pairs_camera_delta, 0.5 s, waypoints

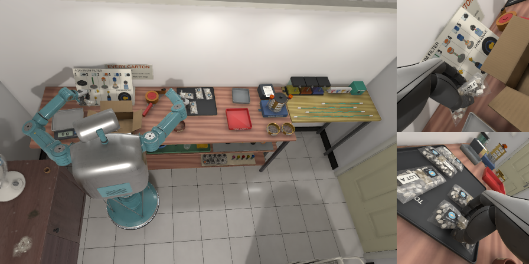R -119 -203 2072, -10 49 87, 99 -1 12, 26, tips 15 23 124, 21 64 125, 4 65 125. L -796 -220 1790, -9 49 87, -30 82 -49, 19, tips 15 -27 125, 21 -60 125, 4 -62 126. Base. Camera 1734, 10 -49 -87

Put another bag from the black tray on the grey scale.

R: position x=-40 y=-27 z=-52 rotation rx=+0.9 ry=-3.9 rz=-7.1 grip=-15 thumb thumb_x=+1 thumb_y=+6 thumb_z=-1 index index_x=+0 index_y=-3 index_z=-1 middle middle_x=+0 middle_y=-1 middle_z=+1 | L: position x=+0 y=+0 z=-1 rotation rx=+0.0 ry=-0.1 rz=+0.2 grip=-14 thumb thumb_x=+1 thumb_y=-8 thumb_z=-1 index index_x=+0 index_y=+5 index_z=-1 middle middle_x=+0 middle_y=+3 middle_z=-1 | base forward=+0 left=+0 turn_left=+0.0
